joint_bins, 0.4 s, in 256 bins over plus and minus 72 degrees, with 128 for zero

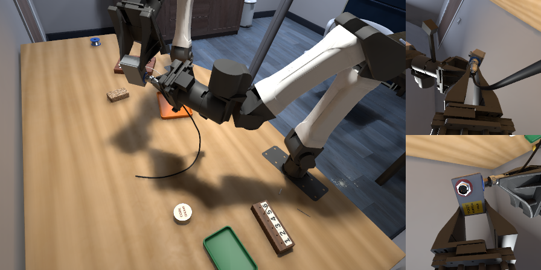R joints 42 -13 105 26 94 3, 370 -40 259, 71 53 -47, -59 81 1, 44. L joints 29 -11 145 -51 50 32, 332 5 220, 36 -93 9, 84 28 -46, 13. Camera 558 449 542, -47 -53 -70, -80 59 8

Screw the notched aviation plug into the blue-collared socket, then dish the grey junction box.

128 128 128 128 128 128 117 130 126 128 133 133 126 12
